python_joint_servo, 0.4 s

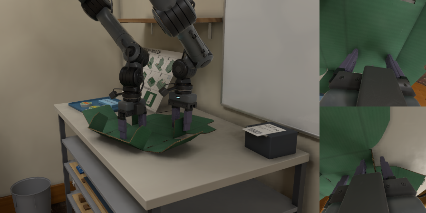R joints 35 13 -59 53 -63 -46 96, 429 -112 40, -7 -1 -100, 15 -99 0, 44. L joints 50 2 -118 69 -49 -27 75, 292 1 15, 0 0 -100, -99 -15 0, 84. Torso joints 707. Base. Camera -342 -995 422, 59 77 -25, 79 -61 -1
right.servo_j([0.603, 0.223, -1.036, 0.921, -1.094, -0.795, 1.674])
right.gripper.move(0.044)
left.servo_j([0.878, 0.039, -2.052, 1.204, -0.860, -0.478, 1.313])
left.gripper.move(0.084)
torso.move(0.707)
base.move(0.000, 0.000, 0.000)

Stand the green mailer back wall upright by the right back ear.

right.servo_j([0.602, 0.225, -1.035, 0.927, -1.098, -0.796, 1.677])
right.gripper.move(0.007)
left.servo_j([0.860, 0.026, -2.067, 1.163, -0.836, -0.469, 1.290])
torso.move(0.706)
